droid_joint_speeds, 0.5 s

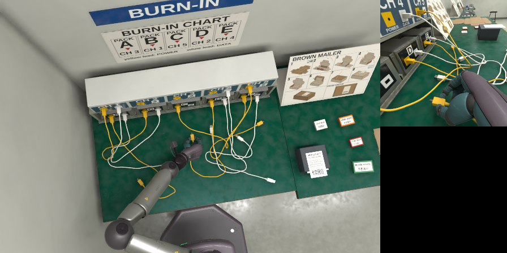R joints -56 82 -53 102 2 8 148, 591 -24 46, 64 -5 -77, -7 -100 0, 2, tips 15 34 124, 17 60 125, 6 44 68, -10 41 61, -21 40 54. Torso joints 698. Base. Camera 363 34 1581, 18 -4 -98, -17 -99 0

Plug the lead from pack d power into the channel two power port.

[-0.23, -0.39, -0.11, -0.21, -0.14, 0.57, -0.11, 1.00, 0.000, 0.000, 0.000, 0.000, 0.000, 0.000, 0.000, 0.000, -0.009, -0.001, 0.002, -0.005, -0.001, 0.001, -0.004, 0.001, 0.000, 0.000, 0.000]
